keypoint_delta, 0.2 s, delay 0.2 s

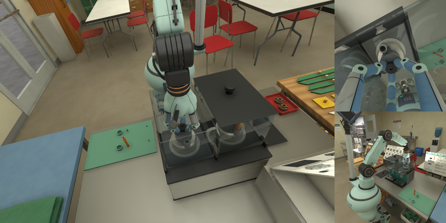R -9 411 337, 0 100 0, -74 0 68, 20, tips 0 -17 145, 20 6 146, -12 11 145. Base. Camera 1418, -10 70 70, 99 15 0

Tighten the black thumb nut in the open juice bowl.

R499501499503500497496500503t500498500i502501500m498501500 B500500500
